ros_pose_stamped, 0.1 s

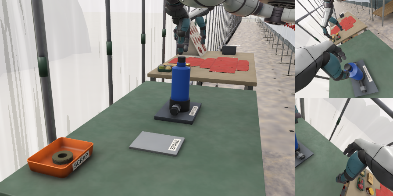R 779 -245 1025, 0 0 -100, 99 17 0, 94, tips 22 0 153, 30 115 155, 5 115 155. L 762 60 1027, -1 0 -100, -10 100 0, 49, tips 21 -23 153, 33 -93 154, 9 -92 154. Base. Camera 556 1124 1171, 29 -91 -31, -95 -31 1
right_pose: {position: {x: 0.7788, y: -0.2450, z: 1.0253}, orientation: {x: 0.644, y: 0.765, z: -0.002, w: 0.000}}
right_gripper: {position: 0.0943}
right_thumb: {thumb_x: 0.0216, thumb_y: 0.0004, thumb_z: 0.1532}
right_index: {index_x: 0.0298, index_y: 0.1149, index_z: 0.1546}
right_middle: {middle_x: 0.0055, middle_y: 0.1153, middle_z: 0.1546}
left_pose: {position: {x: 0.7618, y: 0.0603, z: 1.0269}, orientation: {x: 0.049, y: -0.999, z: -0.002, w: 0.005}}
left_gripper: {position: 0.0486}
left_thumb: {thumb_x: 0.0215, thumb_y: -0.0234, thumb_z: 0.1531}
left_index: {index_x: 0.0334, index_y: -0.0928, index_z: 0.1543}
left_middle: {middle_x: 0.0085, middle_y: -0.0918, middle_z: 0.1540}
base: {forward: 0.0000, left: 0.0000, turn_left: 0.000}

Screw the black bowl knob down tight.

right_pose: {position: {x: 0.7783, y: -0.2451, z: 1.0262}, orientation: {x: 0.644, y: 0.765, z: -0.001, w: 0.001}}
right_gripper: {position: 0.0944}
right_thumb: {thumb_x: 0.0216, thumb_y: 0.0005, thumb_z: 0.1532}
right_index: {index_x: 0.0297, index_y: 0.1146, index_z: 0.1545}
right_middle: {middle_x: 0.0055, middle_y: 0.1155, middle_z: 0.1546}
left_pose: {position: {x: 0.7614, y: 0.0934, z: 1.0430}, orientation: {x: 0.105, y: -0.994, z: -0.002, w: 0.005}}
left_gripper: {position: 0.0477}
left_thumb: {thumb_x: 0.0211, thumb_y: -0.0240, thumb_z: 0.1533}
left_index: {index_x: 0.0334, index_y: -0.0920, index_z: 0.1543}
left_middle: {middle_x: 0.0086, middle_y: -0.0919, middle_z: 0.1540}
base: {forward: 0.0001, left: 0.0000, turn_left: 0.000}
